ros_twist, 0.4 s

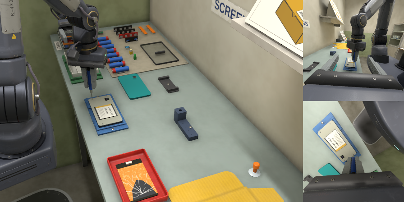R 323 -63 77, 0 0 -100, -74 67 0, 12. L 372 101 163, -20 -98 0, -98 20 0, 94. Base. Camera -14 -908 640, 46 68 -58, 83 -55 1

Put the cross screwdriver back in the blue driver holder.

right_twist: {linear: {x: 0.012, y: -0.017, z: 0.055}, angular: {x: 0.00, y: 0.00, z: 0.39}}
right_gripper: {position: 0.000}
left_twist: {linear: {x: 0.000, y: 0.000, z: 0.000}, angular: {x: 0.00, y: 0.00, z: 0.00}}
left_gripper: {position: 0.094}
cmd_vel: {linear: {x: 0.000, y: 0.000}, angular: {z: 0.000}}
